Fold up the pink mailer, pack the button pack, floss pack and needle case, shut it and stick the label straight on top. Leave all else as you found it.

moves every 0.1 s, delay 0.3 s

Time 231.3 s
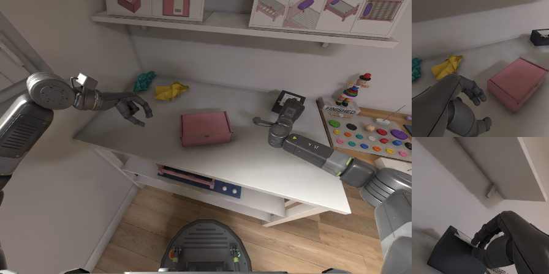C553 R598607378548553570530415543000t515539624i524552626m506553626r490541559l479541553e616585272 L447585336548587487474500403029t515475624i524431625m506431626r490460566l479461560e375576261 E500546

R500496499
R500489499
R500481499
R500472498
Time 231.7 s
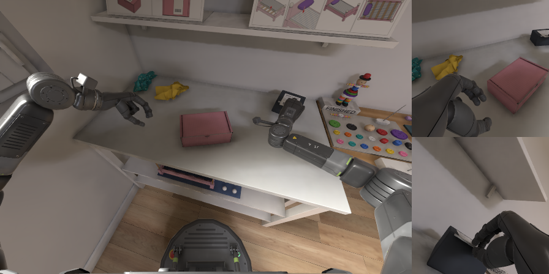C553 R598607378548553570530415543000t515540624i523552626m506553626r490542557l478542552e616585272 L447585336548587487474500403029t515475624i524431625m506431626r490460566l479461560e375576261 E500546

R499459498e508484501
R498450498e509480502 L500499499
R491454497500498500500 L502500501501502501500
R480466494500495500500 L505500503501503502500
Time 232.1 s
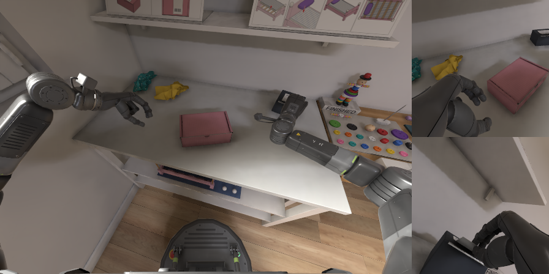C553 R598600378548553570530415544000t515541623i523552625m506552625r490543556l478542551e617583271 L447585335548587487475500403029t515475624i524431625m506431626r490460566l479461560e375576260 E500546

R466482490501492500500 L508501505502505503500
R455493487501490500500 L511501507502507504500
R448500486500488499500t501512495e493505507 L512501508503508505500
R448501486500488500500e491504509 L512501508503508506500
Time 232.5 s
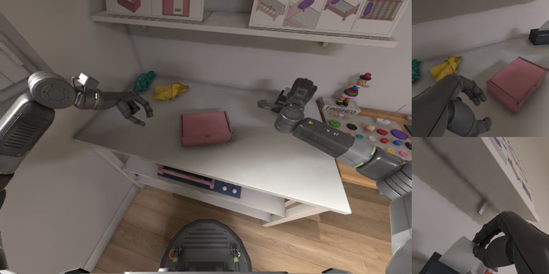C553 R594583377545554571529416545000t515541623i523552625m506552625r490543556l478542551e619576273 L448585336547587487472501404029t515475624i524431625m506431626r490460566l479461560e376577262 E500546

R448501486501488500500e490506509 L512502508503508506500
R448500486501488500500e488509509 L512501508503508505500
R449501486500488500500e486509510 L511502507503508505500
R449501486500488500500e485509511 L511501507503508505500
